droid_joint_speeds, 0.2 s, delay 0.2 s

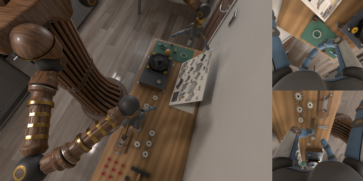R joints 80 85 -85 131 89 -97 -81, 494 -381 1136, 0 0 -100, -67 75 0, 40, tips 0 -30 179, 144 0 159, 0 30 179, -146 0 157. L joints 45 92 -102 80 -86 78 -71, 790 336 1049, 1 0 -100, -27 -96 0, 8, tips 0 15 163, 146 0 157, 0 -12 163, -146 0 158. Torso joints 430. Base. Camera 563 -538 1938, -10 39 -91, 98 22 -2

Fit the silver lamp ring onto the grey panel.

[0.00, 0.00, 0.00, 0.00, 0.00, 0.00, 0.00, 0.79, 0.000, 0.000, 0.000, 0.000, 0.000, 0.000, 0.000, 0.000, 0.000, 0.000, 0.000, 0.000, -0.04, -0.19, -0.13, -0.12, -0.12, -0.16, -0.28, 0.71, 0.000, 0.041, 0.045, 0.000, 0.000, 0.000, 0.000, -0.047, 0.049, 0.000, 0.000, 0.000, 0.001, 0.000, 0.000, 0.00]
